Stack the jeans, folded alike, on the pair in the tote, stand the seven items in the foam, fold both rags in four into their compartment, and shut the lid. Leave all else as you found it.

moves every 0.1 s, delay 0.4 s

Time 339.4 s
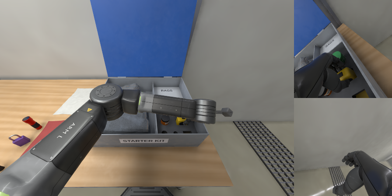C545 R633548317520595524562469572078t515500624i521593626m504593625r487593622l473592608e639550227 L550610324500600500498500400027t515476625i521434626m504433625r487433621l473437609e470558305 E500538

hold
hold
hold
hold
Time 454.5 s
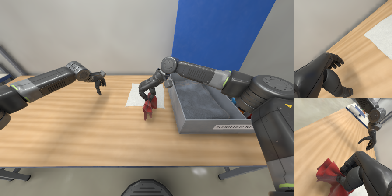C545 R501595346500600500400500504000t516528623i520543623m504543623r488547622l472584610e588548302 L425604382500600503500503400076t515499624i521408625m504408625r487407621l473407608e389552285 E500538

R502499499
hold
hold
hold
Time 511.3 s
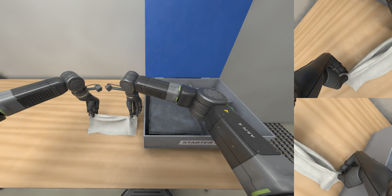C544 R481614335501586449499551586000t515534624i522548625m504548626r488547622l473553608e555563308 L426614336495586449493449414000t515463623i522451625m504453625r488453622l472442608e380552275 E500538

R502508514497500500500e487496499 L501508513497500500500
R501507513497500501500e485501498 L501508513497500500500
R501508513497500501500 L501508513497500501500
R501508512498500500500 L501507513498500501500
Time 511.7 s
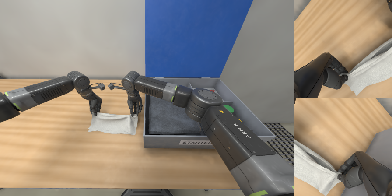C545 R481618340501583445499555583000t515534624i522548625m504548626r488547622l473553608e552564307 L427618341495583445493445417000t515463623i522451625m504453625r488453622l472442608e385553280 E500538

R501507511498500500500 L501506512498500500500
R501505510498500500500 L501505510498500500500
R501503507 L501503507
R502501504 L501502504
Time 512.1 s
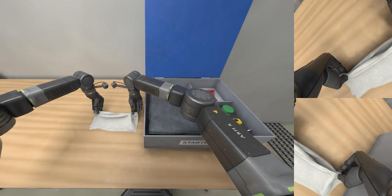C545 R481622346500581441499559581000t515534624i522548625m504548626r488547622l473553608e546564307 L427622346495581441494441420000t515463623i522451625m504453625r488453622l472442608e390555286 E500538

R501500501500500500500 L501500501
hold
R501499499
L500498499499500500500
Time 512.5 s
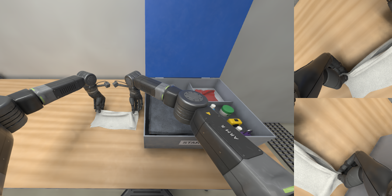C545 R481624350500579439499561579000t515534624i522548625m504548626r488547622l473553608e540565305 L427624350495579439494439421000t515463623i522451625m504453625r488453622l472442608e395557290 E500538

hold
hold
L501499499
hold
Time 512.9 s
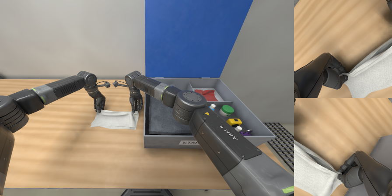C545 R481625350501579439499561579000t515534624i522548625m504548626r488547622l473553608e539565305 L427625351495579439494439421000t515463623i522451625m504453625r488453622l472442608e395557290 E500538

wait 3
R502497499t506543475i496476486m502488492r500501500l500501501 L501498499t506459476i496525486m501512493r499499500l501499501
R503496500t503531488i498487493m501495496r500503500l500502501 L500497500t503472488i497514493m500505496r499497500l500501501
R502495502t500508498i499506500m501508499r500508499l500508501 L500495502t501495498i499495499m500492499r500493499l500496501
R502496503t500493501i500517501m500518501r500517500l500512500 L501495503500499500500t500510501i499483501m500486500r499482501l500492500
Rt500484501i501522500m500523500r500521500l500516500 L501496502t499519501i496478500m501482499r500482501l500485500
R501498500t500480501i501521499m500519500r500515500l500512500 Lt499521501i497479498m501479499r501488500
